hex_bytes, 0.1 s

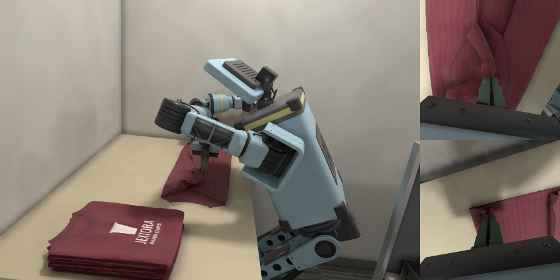R -48 575 1726, -1 100 1, 99 1 -10, 4. L 20 545 1243, -1 100 0, 100 1 -10, 3. Base. Camera 617, 3 31 95, 100 -9 0

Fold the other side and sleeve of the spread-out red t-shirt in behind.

7FD802826800800800F287FF810869800800800F9C800800800
